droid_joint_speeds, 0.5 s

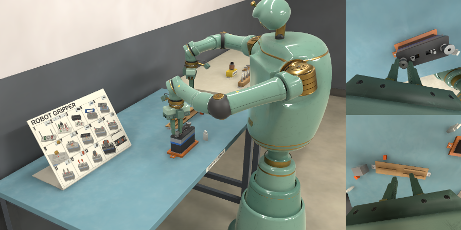R joints 80 75 -77 125 122 -112 101, 368 -339 182, 0 -1 -100, 26 96 -1, 32. L joints 80 10 -84 79 110 -110 -146, 488 10 116, 0 1 -100, -94 -34 0, 22. Torso joints 379. Base. Camera 643 1451 845, -9 -91 -41, -99 10 -2

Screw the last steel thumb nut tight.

[0.00, 0.00, 0.00, 0.00, 0.00, 0.00, 0.00, 0.71, 0.08, 0.01, -0.11, -0.01, 0.05, 0.11, 0.74, 0.66, 0.001, 0.000, 0.000, 0.000]
